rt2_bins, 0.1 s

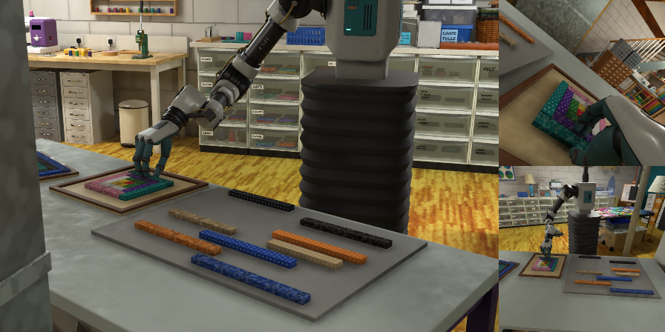R 434 -465 868, 25 -11 -96, 87 -40 28, 22, tips 14 27 124, 24 64 126, 7 65 125, -10 43 57, -21 42 52. Base. Camera 1828 205 1316, -92 -27 -27, -28 96 0

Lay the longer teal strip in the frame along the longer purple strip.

0 128 128 128 128 128 128 188 128 128 128 128 128 128 128 128 128 128 127 129 128 128 129 128 128 128
